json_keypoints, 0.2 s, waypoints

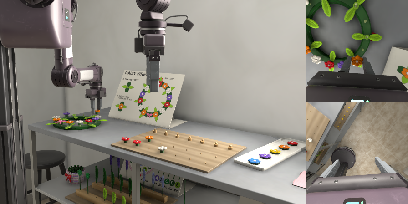R 393 -328 331, 0 0 -100, 0 -100 0, 110. L 172 576 67, 0 -1 -100, 63 77 0, 34. Base. Camera 322 -1132 434, 9 98 -18, 100 -9 1
{"right": {"points": [392.8, -328.1, 450.9, 392.7, -263.0, 331.0, 392.6, -393.0, 330.8]}, "left": {"points": [171.8, 577.1, 187.0, 189.4, 597.3, 66.9, 154.9, 555.2, 67.1]}, "base": [0.0, 0.0, 0.000]}

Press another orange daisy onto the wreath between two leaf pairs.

{"right": {"points": [392.8, -327.9, 450.9, 392.7, -262.7, 331.0, 392.6, -392.7, 330.8]}, "left": {"points": [135.3, 610.0, 187.8, 150.4, 629.3, 67.9, 120.3, 591.5, 67.7]}}
